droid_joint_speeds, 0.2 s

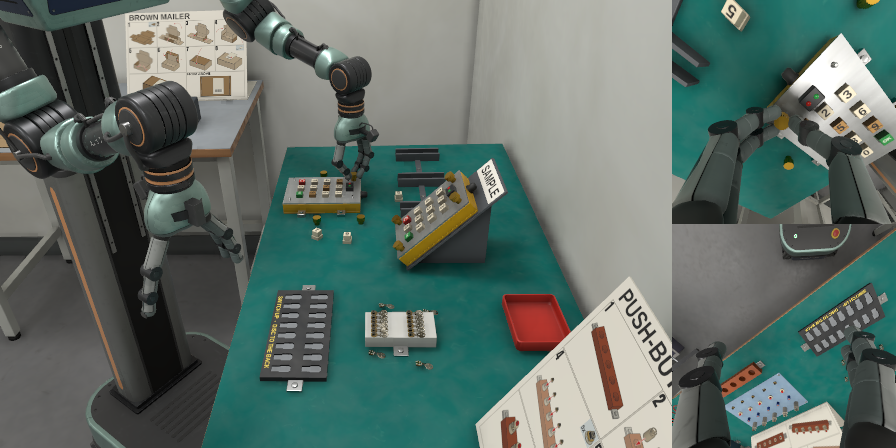R joints 14 -7 100 -7 -114 -91, 475 -204 202, 0 0 -100, 0 100 0, 126, tips 0 -75 146, 12 74 147, -12 74 147. L joints -21 34 100 32 -78 80, 306 402 53, 0 0 -100, -27 -96 0, 8, tips 0 13 145, 12 -11 146, -12 -12 147. Torso joints 889. Base. Camera 1030 -571 679, -53 66 -54, 80 61 -4

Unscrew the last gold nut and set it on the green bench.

[0.00, 0.00, 0.00, 0.00, 0.00, 0.00, 0.00, 0.000, 0.000, 0.000, 0.000, 0.000, 0.000, 0.000, 0.000, 0.000, 0.00, -0.02, 0.01, -0.04, 0.02, 2.20, 1.00, 0.000, 0.000, 0.000, 0.000, 0.000, 0.000, 0.000, 0.000, 0.000, 0.000, 0.000, 0.000, 0.00]
